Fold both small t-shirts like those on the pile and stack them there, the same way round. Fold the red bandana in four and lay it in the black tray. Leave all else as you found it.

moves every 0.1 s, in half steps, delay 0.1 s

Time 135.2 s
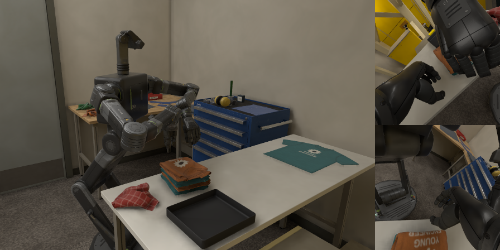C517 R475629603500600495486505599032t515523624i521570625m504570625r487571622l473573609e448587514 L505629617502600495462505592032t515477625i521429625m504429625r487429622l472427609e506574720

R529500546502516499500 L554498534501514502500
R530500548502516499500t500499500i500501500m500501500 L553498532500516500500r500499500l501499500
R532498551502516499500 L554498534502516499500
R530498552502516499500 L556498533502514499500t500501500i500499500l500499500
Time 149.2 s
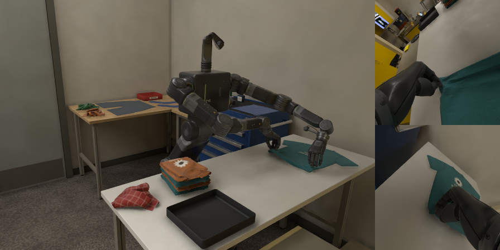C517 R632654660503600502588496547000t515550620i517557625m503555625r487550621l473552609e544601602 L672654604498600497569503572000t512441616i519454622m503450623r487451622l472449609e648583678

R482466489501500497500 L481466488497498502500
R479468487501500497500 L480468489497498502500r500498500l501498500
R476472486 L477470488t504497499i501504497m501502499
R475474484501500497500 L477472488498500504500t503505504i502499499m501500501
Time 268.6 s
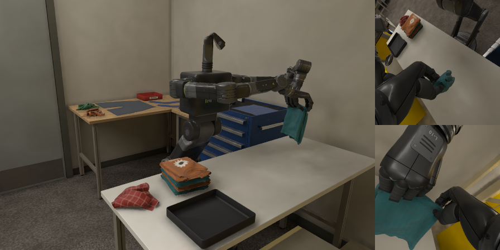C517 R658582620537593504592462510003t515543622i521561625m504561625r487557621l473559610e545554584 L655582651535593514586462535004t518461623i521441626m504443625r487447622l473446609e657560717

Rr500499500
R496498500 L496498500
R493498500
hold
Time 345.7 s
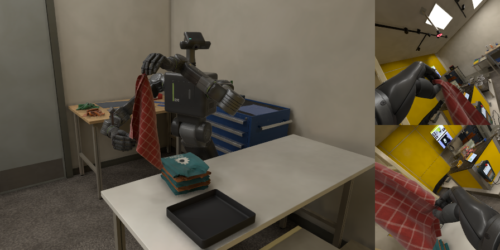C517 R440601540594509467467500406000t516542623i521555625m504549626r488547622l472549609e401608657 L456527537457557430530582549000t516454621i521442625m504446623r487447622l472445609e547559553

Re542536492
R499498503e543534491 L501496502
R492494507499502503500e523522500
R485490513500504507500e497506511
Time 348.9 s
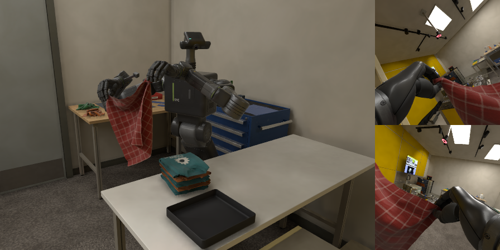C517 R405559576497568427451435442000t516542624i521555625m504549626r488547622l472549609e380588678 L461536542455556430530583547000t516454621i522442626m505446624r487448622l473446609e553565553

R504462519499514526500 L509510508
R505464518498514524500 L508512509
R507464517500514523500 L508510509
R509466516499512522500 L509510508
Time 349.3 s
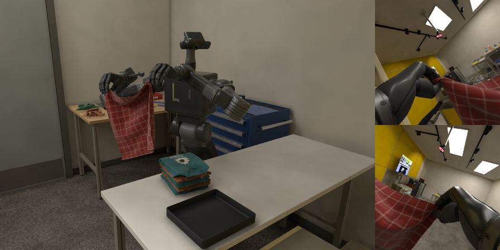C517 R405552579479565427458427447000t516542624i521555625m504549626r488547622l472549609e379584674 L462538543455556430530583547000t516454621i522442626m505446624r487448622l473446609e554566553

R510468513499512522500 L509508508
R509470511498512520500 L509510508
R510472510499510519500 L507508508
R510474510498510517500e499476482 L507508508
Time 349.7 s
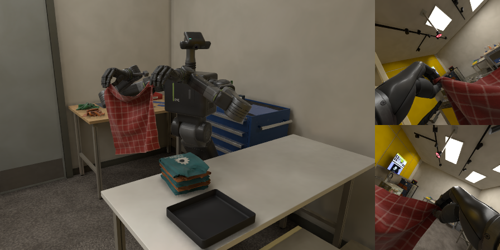C517 R406546581464560429464421451000t516542624i521555625m504549626r488547622l472549609e380580669 L464541544455556430530583547000t516454621i522442626m505446624r487448622l473446609e556567553

R510478510499508514500 L507508508
R509478508498508513500 L507506508
R507484508499506510500 L506504506
R505494504500502504500
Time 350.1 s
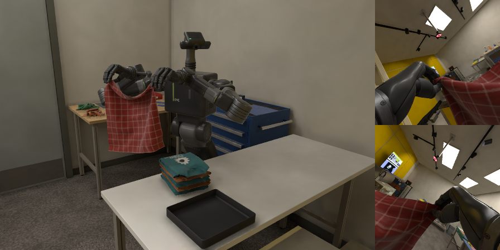C517 R407542582455556430469417453000t516542624i521555625m504549626r488547622l472549609e380576666 L465542545455556430530583547000t516454621i522442626m505446624r487448622l473446609e557568554

hold
R501498502
hold
hold
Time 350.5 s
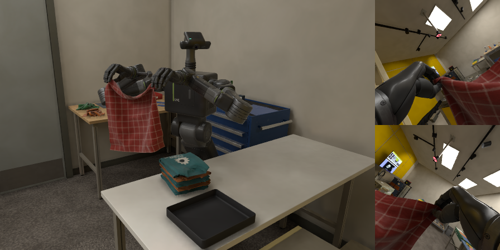C517 R407542582455556431469417453000t516542624i521555625m504549626r488547622l472549609e380576666 L465542545455556430530583547000t516454621i522442626m505446624r487448622l473446609e557568554

hold
hold
hold
hold
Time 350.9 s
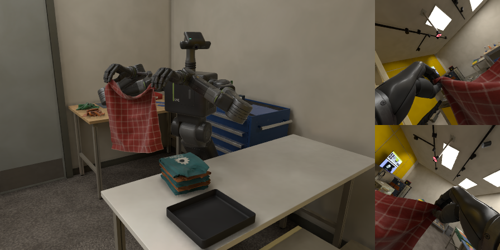C517 R407542582455556430469417453000t516542624i521555625m504549626r488547622l472549609e380576666 L465542545455556430530583547000t516454621i522442626m505446624r487448622l473446609e557568554

hold
hold
hold
hold
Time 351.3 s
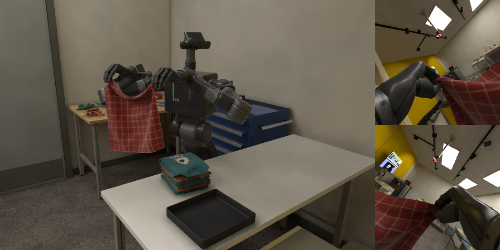C517 R407542582455556430469417453000t516542624i521555625m504549626r488547622l472549609e380576666 L465542545455556430530583547000t516454621i522442626m505446624r487448622l473446609e557568554

hold
hold
hold
hold
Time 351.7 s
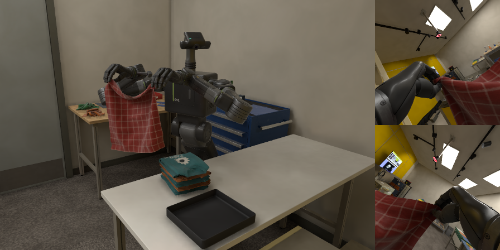C517 R407542582455556430469417453000t516542624i521555625m504549626r488547622l472549609e380576666 L465542545455556430530583547000t516454621i522442626m505446624r487448622l473446609e557568554

hold
hold
hold
hold
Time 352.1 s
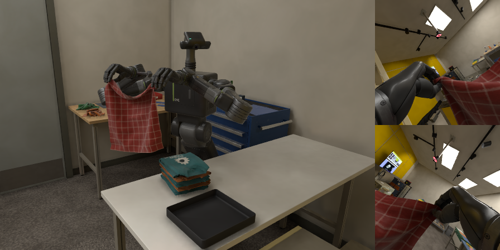C517 R407542582455556430469417453000t516542624i521555625m504549626r488547622l472549609e380576666 L465542545455556430530583547000t516454621i522442626m505446624r487448622l473446609e557568554

hold
hold
hold
hold
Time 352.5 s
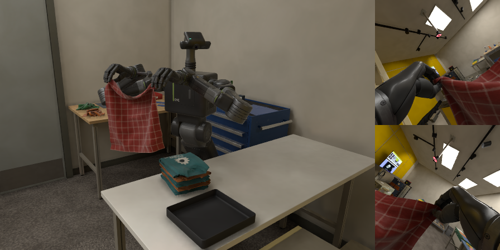C517 R407542582455556430469417453000t516542624i521555625m504549626r488547622l472549609e380576666 L465542545455556430530583547000t516454621i522442626m505446624r487448622l473446609e557568554

hold
hold
hold
hold
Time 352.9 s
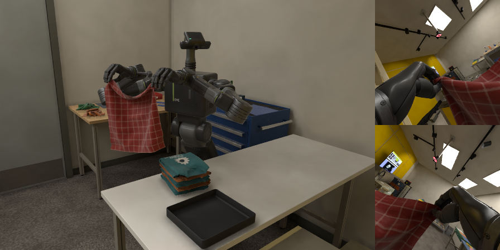C517 R407542582455556430469417453000t516542624i521555625m504549626r488547622l472549609e380576666 L465542545455556430530583547000t516454621i522442626m505446624r487448622l473446609e557568554

hold
hold
hold
hold
hold
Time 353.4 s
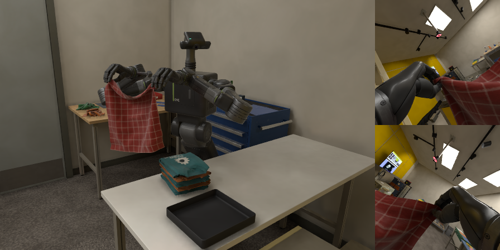C517 R407542582455556430469417453000t516542624i521555625m504549626r488547622l472549609e380576666 L465542545455556430530583547000t516454621i522442626m505446624r487448622l473446609e557568554

hold
hold
hold
hold
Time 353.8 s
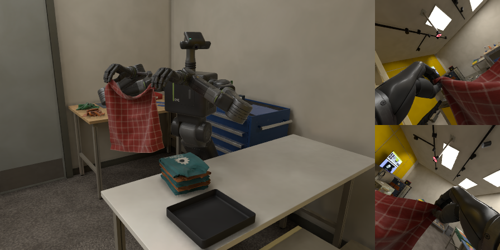C517 R407542582455556430469417453000t516542624i521555625m504549626r488547622l472549609e380576666 L465542545455556430530583547000t516454621i522442626m505446624r487448622l473446609e557568554

hold
B500500503
B499501509
B499501518
B498502527
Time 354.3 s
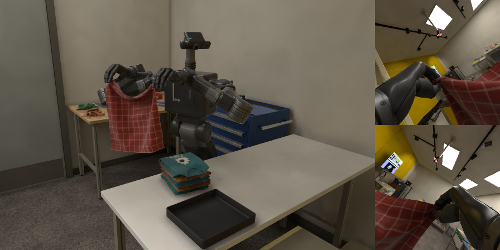C517 R410542580457556429471417452000t516542624i521555625m504549626r488547622l472549609e380576663 L468542544457556429529583548000t516454621i522442626m505446624r487448622l473446609e560568555

B497503536
B497503543
B496503550
B496504557
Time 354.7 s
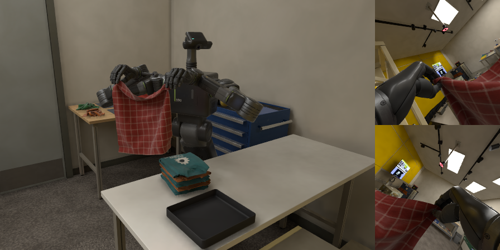C517 R423542570466556425477417449000t515542624i521555625m504549626r488547622l472549609e384576648 L486542541466556424523583551000t516454621i522442626m505446624r487448622l473446609e575568563

B495505564
B495505570
L503498501 B494505574
B494505577
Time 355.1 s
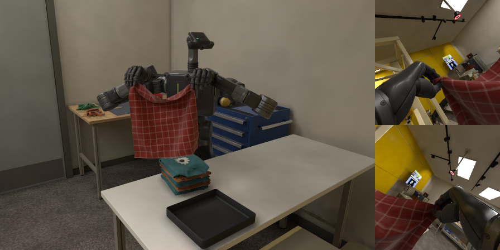C517 R447542556482556419487417445000t515542624i521555625m504549626r488547622l472549609e393576626 L514542541482556419512583555000t516454621i522442626m505446624r487448622l473446609e597568581

B494506581
B494506585
B493506586
B493505585
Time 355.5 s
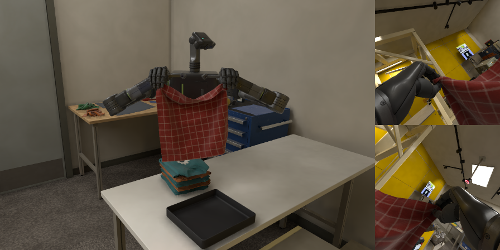C517 R479542547501556417501417444000t515542623i521555625m504549626r488547622l472549609e410576601 L548542548502556417499583556000t516453621i522442626m505446624r487448622l473446609e619568607

B493506586
B494506584
B494506581
B494505579
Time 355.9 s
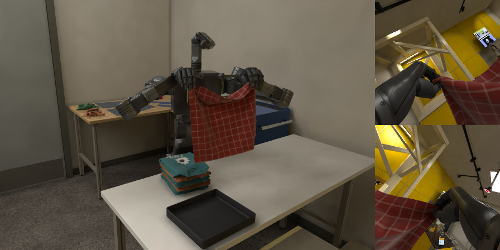C517 R513542546522556420515417446000t515542623i521555625m504549626r488547622l472549609e432576582 L579542564522556420485583554000t516453621i522442626m505446624r487448622l473446609e634568638

B494505574
B495505569
B496504562
B496504558
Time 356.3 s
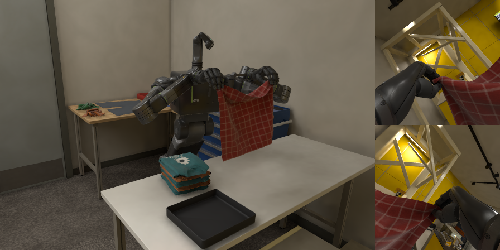C517 R540542552538556426525417450000t515542623i521555625m504550626r488547622l472549609e454576570 L602542583538556426475583550000t516453621i522442626m505446624r487448622l473446609e640568666

B496503549
B497503542
B497502534
B498502526
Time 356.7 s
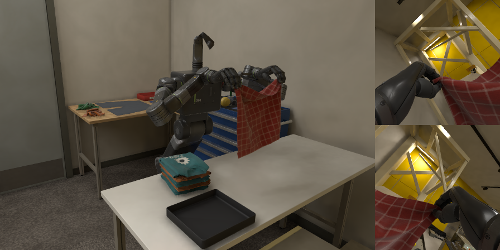C517 R557542558547556432532417454000t515542623i521555625m504550626r488547622l472549609e469576565 L614542596547556432468583546000t516453621i522442626m505446624r487448622l473446609e641568684

B499501517
B500501509
hold
hold
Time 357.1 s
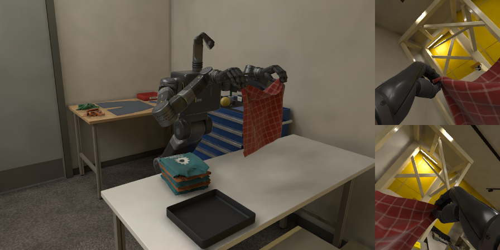C517 R561542560549556433533417455000t515542623i521555625m504550626r488547622l472549609e473576564 L616542600549556433467583545000t516453621i522442626m505446624r487448622l473446609e641568689

hold
hold
hold
hold
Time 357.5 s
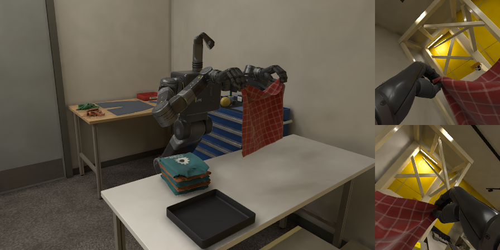C517 R561542559549556433533417455000t515542623i521555625m504550626r488547622l472549609e473576564 L616542600549556433467583545000t516453621i522442626m505446624r487448622l473446609e641568689

hold
hold
hold
hold
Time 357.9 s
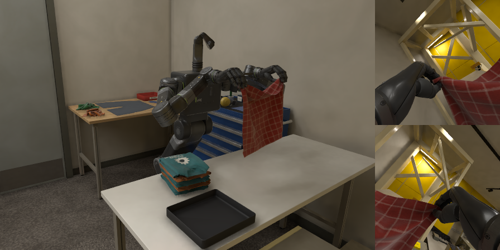C517 R561542559549556433533417455000t515542623i521555625m504550626r488547622l472549609e473576564 L616542600549556433467583545000t516453621i522442626m505446624r487448622l473446609e641568689

hold
hold
hold
hold
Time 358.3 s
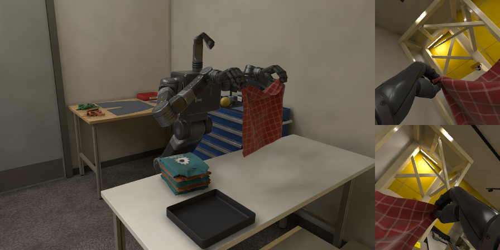C517 R561542559549556433533417455000t515542623i521555625m504550626r488547622l472549609e473576564 L616542600549556433467583545000t516453621i522442626m505446624r487448622l473446609e641568689

hold
hold
hold
hold
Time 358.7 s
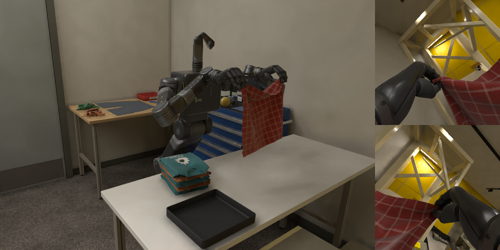C517 R561542559549556433533417455000t515542623i521555625m504550626r488547622l472549609e473576564 L616542600549556433467583545000t516453621i522442626m505446624r487448622l473446609e641568689

hold
hold
hold
hold
hold
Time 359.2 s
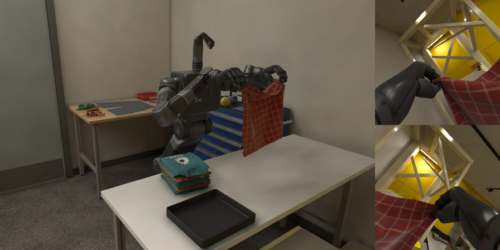C517 R561542559549556433533417455000t515542623i521555625m504550626r488547622l472549609e473576564 L616542600549556433467583545000t516453621i522442626m505446624r487448622l473446609e641568689

hold
hold
hold
hold
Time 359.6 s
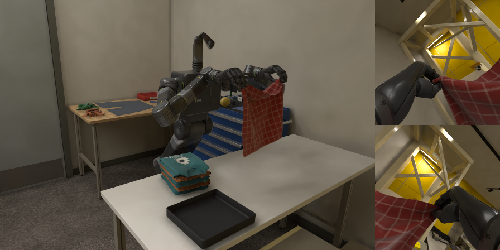C517 R561542559549556433533417455000t515542623i521555625m504550626r488547622l472549609e473576564 L616542600549556433467583545000t516453621i522442626m505446624r487448622l473446609e641568689

hold
hold
hold
R499498503 L500508504500504504500
R500498504 L503518505500506512500
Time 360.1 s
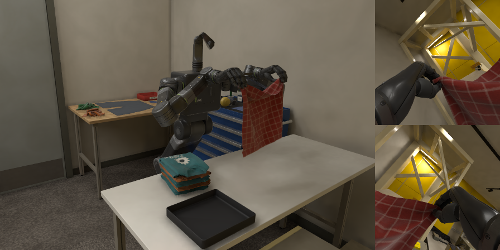C517 R561542559549556433533417455000t515542623i521555625m504550626r488547622l472549609e473576564 L616543600548556433467583546000t516453621i522442626m505446624r487448622l473446609e641569690

R503496505 L506526506500508516500
R504496507 L505528504500510516500
R503496505499498498500 L505532504501512518500
R503498505 L505532504500512521500
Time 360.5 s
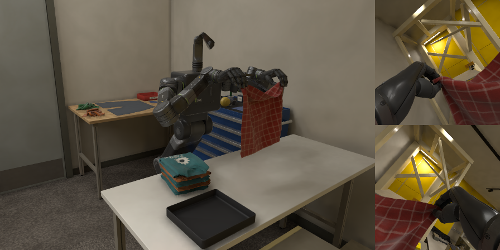C517 R562542560549556433533417455000t515542623i521555625m504550626r488547622l472549609e474576564 L617549600537562430461578548000t516453621i522442626m505446624r487448622l473446609e642573695

R503496505 L504536502501512522500
R506496506 L501538502501512522500
R506496506497500499500 L503540501500514523500
R506498506 L502542499500514523500e500516544
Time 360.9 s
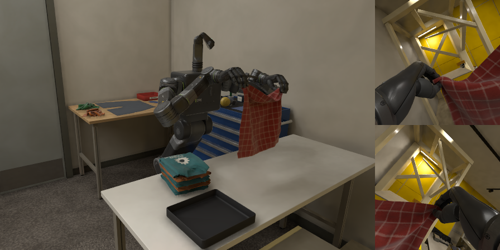C517 R563542561550555433533417456000t515542623i521555625m504550626r488547622l472549609e476576564 L617557600521566428453571552000t516453621i522442626m505446624r487448622l473446609e642578703

R504498507499498498500 L499544498501514525500
R504496507 L496546498502516527500
R505496504 L495546496500516528500
R505496504497498499500 L495546496500516528500
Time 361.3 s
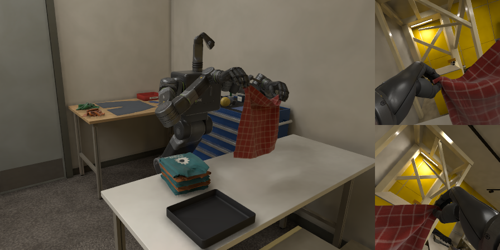C517 R564541562551555433533416456000t515542623i521555625m504550626r488547622l472549609e477577564 L617567600501569427447562558000t516453621i522442626m505446624r487448622l473446609e641581711

R506496506 L493546492501516530500m500503499
R506498506 L492548491501518530500
R506496506 L489548488501518530500
R506498506 L486546487501518530500
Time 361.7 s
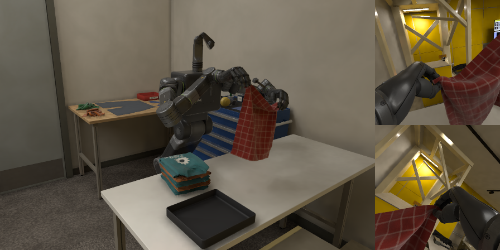C517 R566541563552554433533416457000t515542623i521555625m504550626r488547622l472549609e479577564 L615576598478567429443550565000t516453621i522442626m505446624r487448622l473446609e640585716

R506496506499498498500 L485546486501518530500
R506496506 L485546486501518530500
R506496506499498498500 L481546483501518530500e497508502
R507496508 L478542482501516530500e498506497
